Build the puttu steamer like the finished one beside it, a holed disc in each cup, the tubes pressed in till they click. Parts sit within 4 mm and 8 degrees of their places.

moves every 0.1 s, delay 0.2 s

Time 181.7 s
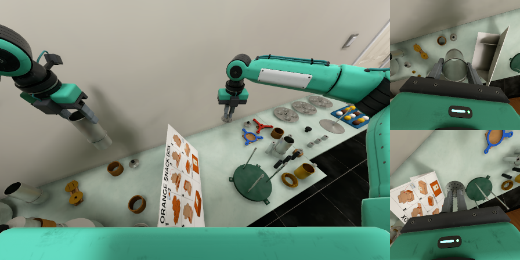C547 R534602366501600500600499500011e615544318 L406576327501598518600500500056e339553262 E500547

hold
hold
hold
hold
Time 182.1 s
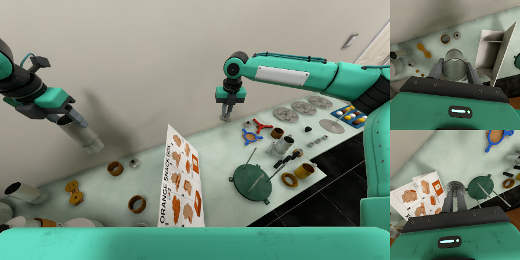C547 R532601366500600500600500499011e613544319 L402576324500598518600500499056e338555257 E500547

hold
R502499499 L502498499
R503500498 L503498499
hold
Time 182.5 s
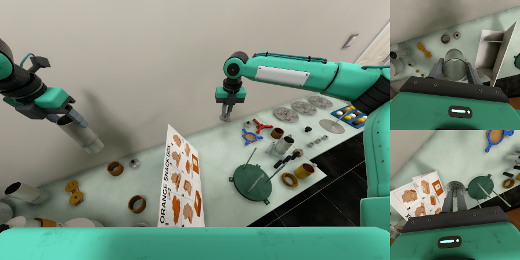C547 R532601366501600500600499499011e613544319 L402576324500598518600500499056e338555257 E500547

hold
R501499499
hold
B500502502
B499507508
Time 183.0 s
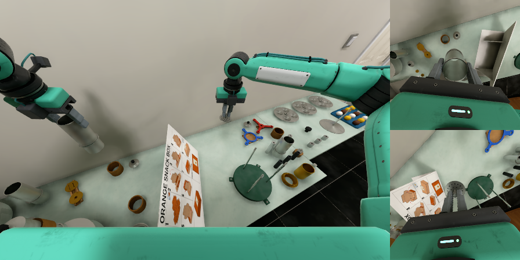C547 R533601366500600500600500499011e613544319 L403576324500598518600500499056e338554257 E500547

B497516518
B495526529
B493534539
B491542548
